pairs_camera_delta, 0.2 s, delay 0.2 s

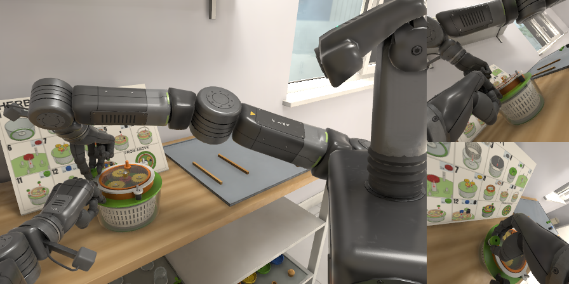R -289 70 664, -2 92 40, 14 -39 91, 15, tips 14 29 124, 24 59 126, 7 59 125, -10 43 56, -22 42 51. L -248 133 608, 10 28 95, -12 96 -27, 0, tips 21 -44 80, 17 -51 125, 6 -44 74, -10 -40 66, -22 -39 60. Base. Camera 467, 2 -91 -40

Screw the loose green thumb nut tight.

R: position x=+0 y=+0 z=+0 rotation rx=+0.1 ry=+0.8 rz=+0.2 grip=-15 thumb thumb_x=+4 thumb_y=+19 thumb_z=-6 index index_x=-3 index_y=-12 index_z=-5 middle middle_x=-2 middle_y=-9 middle_z=-4 ring ring_x=+0 ring_y=+0 ring_z=+0 little little_x=+0 little_y=+0 little_z=+0 | L: position x=+0 y=+3 z=+3 rotation rx=-0.3 ry=+0.0 rz=-0.1 thumb thumb_x=+0 thumb_y=+0 thumb_z=+0 index index_x=+0 index_y=+1 index_z=-1 middle middle_x=+0 middle_y=+0 middle_z=+0 ring ring_x=+0 ring_y=-1 ring_z=+0 little little_x=+0 little_y=+0 little_z=+0 | base forward=+0 left=+0 turn_left=+0.0
